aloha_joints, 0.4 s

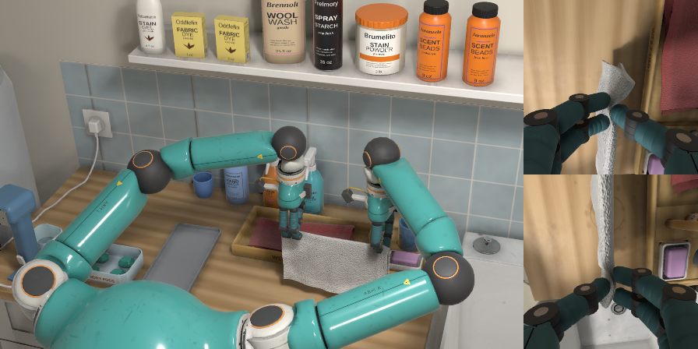R joints 109 93 -59 104 -73 104 -138, 466 -350 180, 7 -1 -100, 100 -3 7, 0, tips 0 -9 145, 12 9 146, -12 8 146. L joints 138 15 -75 60 -73 97 74, 470 -158 178, 7 -1 -100, 100 -2 7, 0, tips 0 9 143, 12 -8 145, -12 -8 145. Torso joints 407. Base. Camera -925 -591 1258, 79 29 -54, 31 -95 -5
[2.405, 0.266, -1.316, 1.044, -1.278, 1.687, 1.300, 0.00, 0.000, 0.009, 0.143, 0.012, -0.008, 0.145, -0.012, -0.008, 0.145, 1.904, 1.625, -1.036, 1.817, -1.280, 1.813, -2.406, 0.00, 0.000, -0.009, 0.145, 0.012, 0.009, 0.146, -0.012, 0.008, 0.146, 0.407, 0.000, 0.000, 0.000]

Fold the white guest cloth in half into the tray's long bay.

[2.364, 0.532, -1.328, 1.317, -1.331, 1.664, 1.310, 0.00, 0.000, -0.003, 0.138, 0.012, 0.001, 0.141, -0.012, 0.000, 0.142, 1.979, 1.406, -1.028, 1.808, -1.357, 1.799, -2.221, 0.00, 0.000, 0.007, 0.137, 0.012, -0.004, 0.141, -0.012, -0.004, 0.141, 0.407, 0.000, 0.000, 0.000]
